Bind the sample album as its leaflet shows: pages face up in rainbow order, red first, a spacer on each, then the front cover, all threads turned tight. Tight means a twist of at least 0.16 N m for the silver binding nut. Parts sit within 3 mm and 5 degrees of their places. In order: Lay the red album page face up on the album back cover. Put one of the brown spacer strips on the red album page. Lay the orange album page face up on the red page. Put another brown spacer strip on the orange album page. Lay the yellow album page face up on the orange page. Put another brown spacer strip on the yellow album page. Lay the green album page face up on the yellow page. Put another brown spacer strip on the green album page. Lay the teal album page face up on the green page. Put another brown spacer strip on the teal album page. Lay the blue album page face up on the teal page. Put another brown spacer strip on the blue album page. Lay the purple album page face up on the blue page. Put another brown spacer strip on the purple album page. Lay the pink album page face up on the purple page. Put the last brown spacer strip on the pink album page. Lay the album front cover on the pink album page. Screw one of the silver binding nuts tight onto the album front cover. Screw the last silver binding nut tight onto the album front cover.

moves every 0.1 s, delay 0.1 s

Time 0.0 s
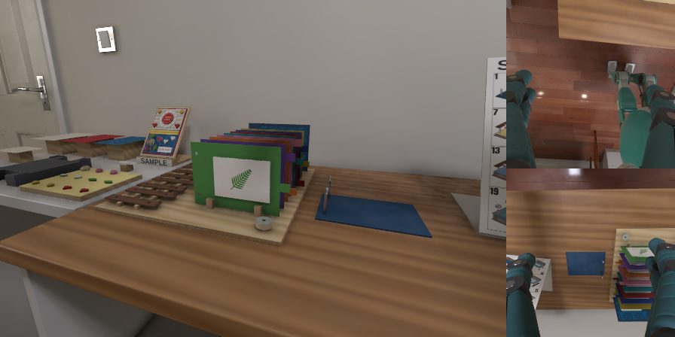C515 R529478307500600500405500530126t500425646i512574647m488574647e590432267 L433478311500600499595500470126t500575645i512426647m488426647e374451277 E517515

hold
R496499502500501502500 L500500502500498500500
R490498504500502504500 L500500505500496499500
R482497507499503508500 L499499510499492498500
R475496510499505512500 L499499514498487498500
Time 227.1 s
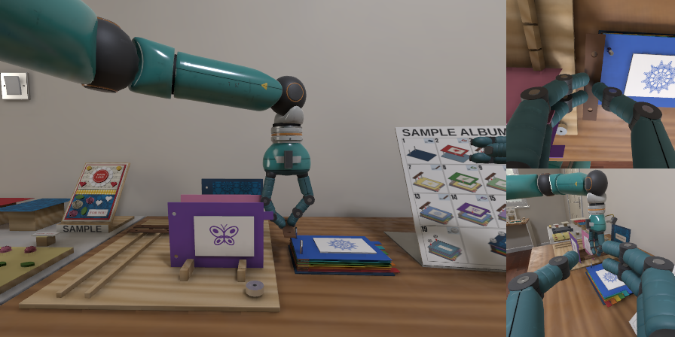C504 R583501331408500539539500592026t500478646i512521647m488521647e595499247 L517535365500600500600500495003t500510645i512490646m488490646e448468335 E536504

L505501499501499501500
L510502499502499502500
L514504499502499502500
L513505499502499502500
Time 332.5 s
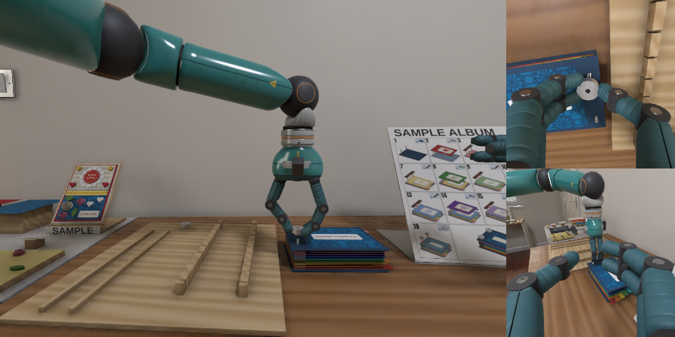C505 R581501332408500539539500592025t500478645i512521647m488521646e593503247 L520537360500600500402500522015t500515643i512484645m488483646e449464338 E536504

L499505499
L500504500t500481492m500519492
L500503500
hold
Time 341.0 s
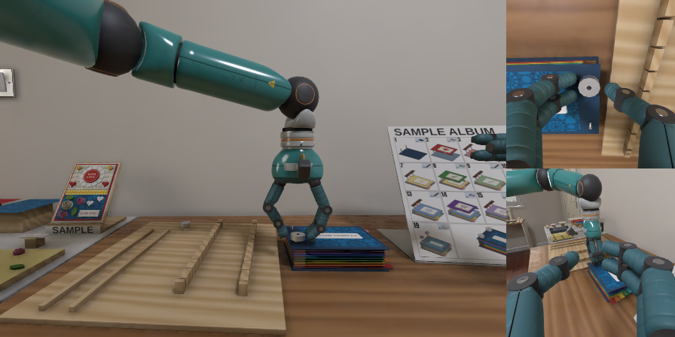C505 R581500332408500539539500592025t500478645i512521647m488521646e593503247 L519538359500600500400500510032t500525645i512476646m488476646e449463338 E536504

Lt500495500i500504500
Lt500496500i500504500m500504500
Lt500496500i500504500
Lt500496500i500504500m500504500
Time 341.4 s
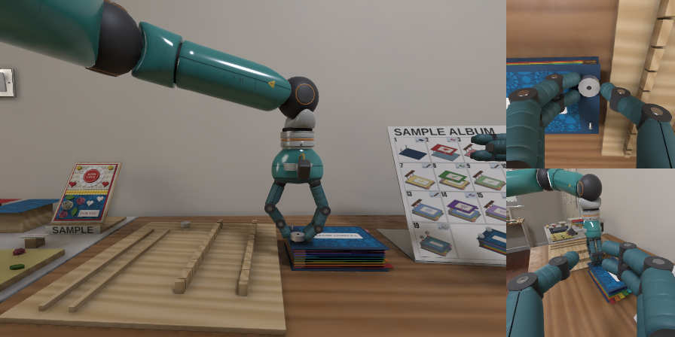C505 R581500332408500539539500592025t500478645i512521647m488521646e593503247 L519538359500600500400500510021t500519645i512481646m488481646e449463338 E536504

Lt500496500i500504500m500504500
Lt500501500i500499500
Lt500495498i500504499
Lt500484493i500512495m500510496
Lt500478490i500517493m500514494
Lt500480491i500515494m500514494
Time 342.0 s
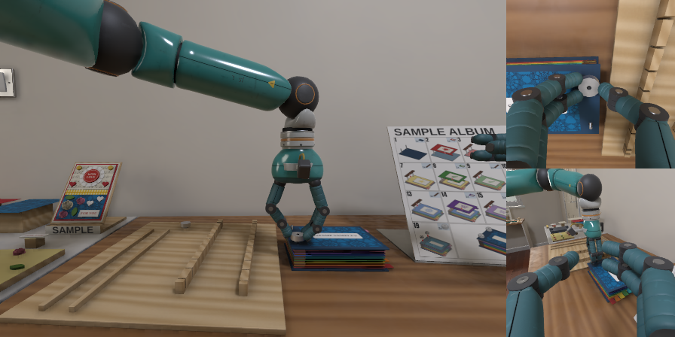C505 R581500332408500539539500592025t500478645i512521647m488521646e593503247 L519538359500600500400500510015t500516645i512484646m488484646e449463338 E536504

L500500501t500481491i500515494m500515494
Lt500487494i500512496m500511496
L499504501500504500500t500486493i500513495m500512495
L499505501500511500500
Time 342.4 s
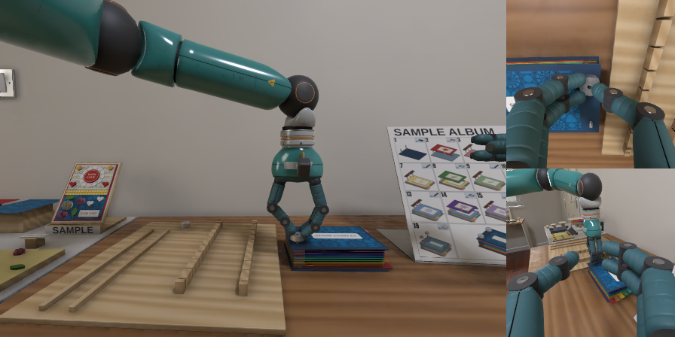C505 R581500332408500539539500592025t500478645i512521647m488521646e593503247 L520537359500600500401500510006t500510643i512487645m488487645e449463338 E536504

L499506501500524500500t500485492i500514494m500513494
L500506501500541500500t500484492
L500506502500551501500
L500506502500554501500t500482491i500516494m500515494e502503500
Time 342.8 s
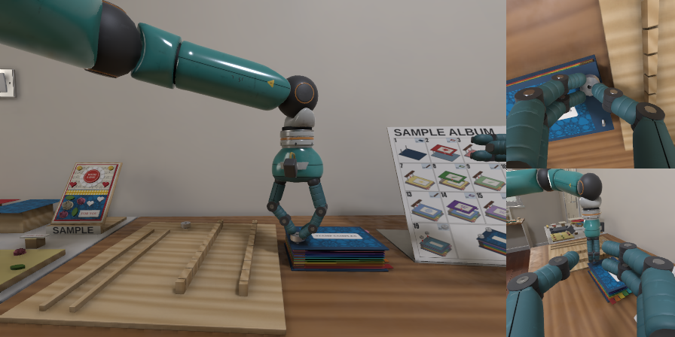C505 R581500332408500539539500592025t500478645i512521647m488521646e593503248 L520537359501600500411501545006t500510643i512487645m488487645e449464338 E536504

L500506502501556500500e500502500
L500506501501555500500t500481490i500517493m500516493e500503500
L501506501500555500500e502506501
L501506501500556500500t500480488i500518492m500517492e502506501
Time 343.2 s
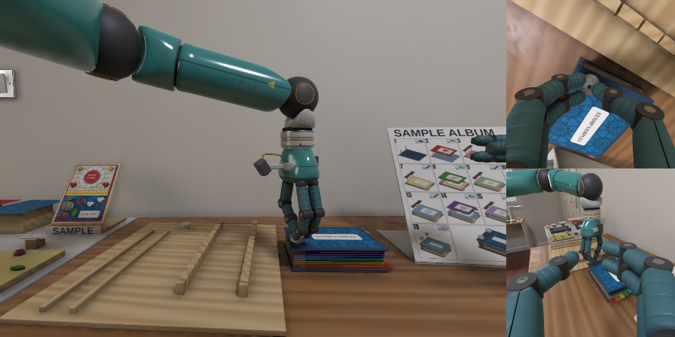C505 R581501332408500539539500592025t500478645i512521647m488521646e593503248 L520538359500600500471500596006t500510643i512487645m488487645e449465338 E536504

L501506501501556500500e500503500
L501506501501555500500
L501506501501555500500
L501506500501555500500
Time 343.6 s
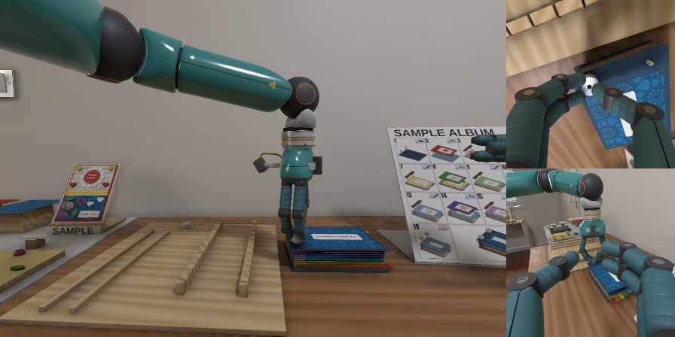C505 R581501332408500539539500592025t500478645i512521647m488521646e593503248 L520538359500600500551500586006t500510643i512487645m488487645e449466338 E536504

L501506500501555500500
L501506500501555500500
L501506500501556500500
L500506500500556500500
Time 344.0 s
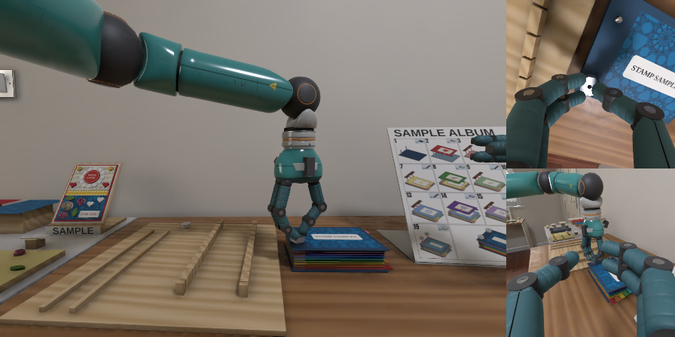C505 R581501332408500539539500592025t500478645i512521647m488521646e593503248 L520538359500600500598500521006t500510643i512487645m488487645e449467338 E536504

L500506500500555500500e499501500
L500506499500555500500e499500500
L500506499500556499500e498503500
L499506499500555499500e497503500
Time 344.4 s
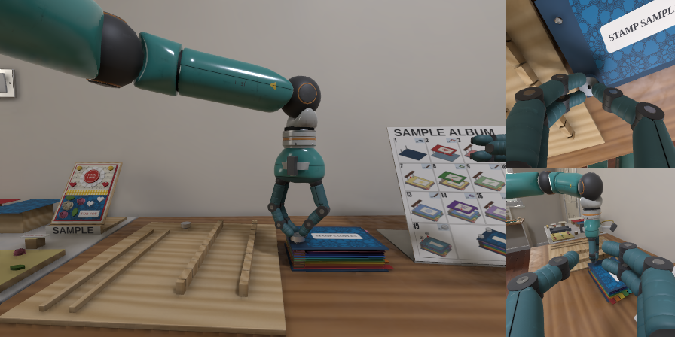C505 R581501332408500539539500592025t500478645i512521647m488521646e593503248 L520537359500600500576500435006t500510643i512487645m488487645e449467338 E536504

L499506499501555500500
L499506499501555500500
L499506500500556500500
L499506500500556501500
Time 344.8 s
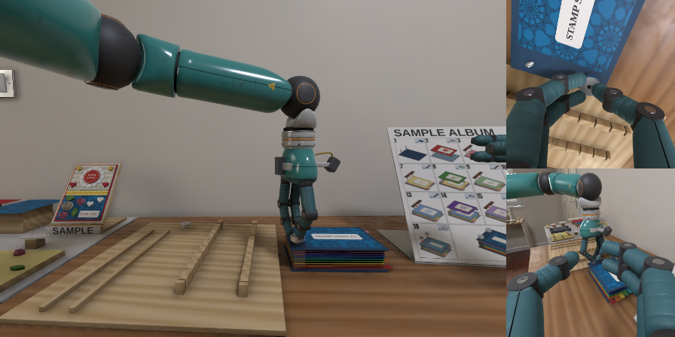C505 R581501332408500539539500592025t500478645i512521647m488521646e593503248 L520538359500600501514501401006t500510643i512487645m488487645e448468338 E536504

L499506500500555501500
L498506500500555500500
L498506500500550500500
L499506500500541501500e501501500
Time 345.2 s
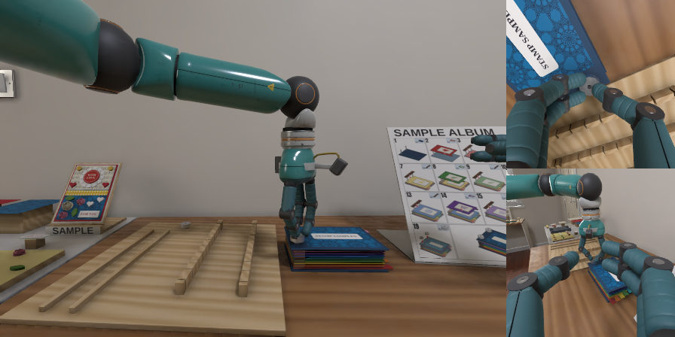C505 R581501332408500539539500592025t500478645i512521647m488521646e593503247 L520538359501600500437500423006t500510643i512487645m488487645e448469338 E536504

L499506501500529501500e501499500
hold
hold
hold
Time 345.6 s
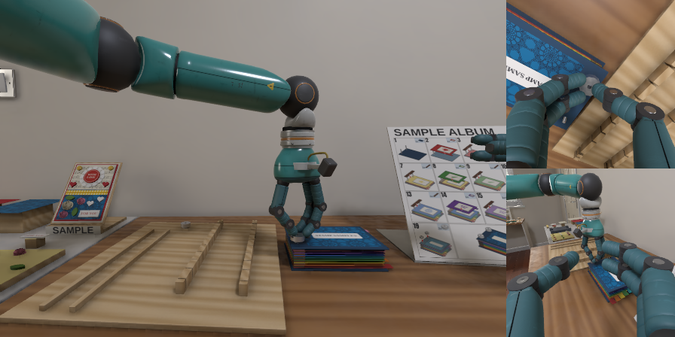C505 R581500332408500539539500592025t500478645i512521647m488521646e593503248 L520537359500600500410500456006t500510643i512487645m488487645e448468338 E536504

L499503500500501500500t500482490i500516493m500515493
L499500500t500495497i500505497m500505498
Lt500510502i500493501m500493501
L499499500500499501500t500516503i500489501m500489501
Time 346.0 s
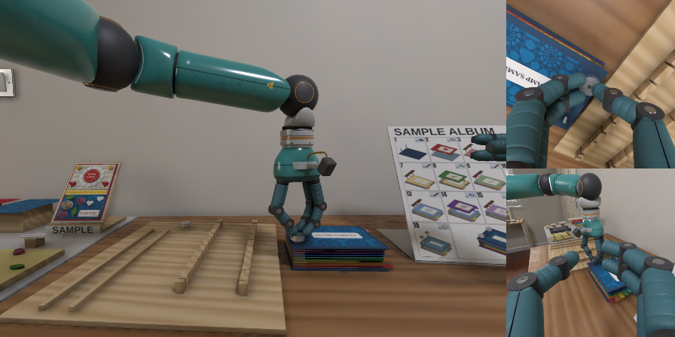C505 R581500332408500539539500592025t500478645i512521647m488521646e593503247 L520537359500600500410500456006t500510643i512487645m488487645e447468338 E536504

L499498500500492500500t500518504i500487502m500487502
L500497500499483500500t500511502i500493501m500493501
L500497500499471500500t500503500
L501498499500460500500
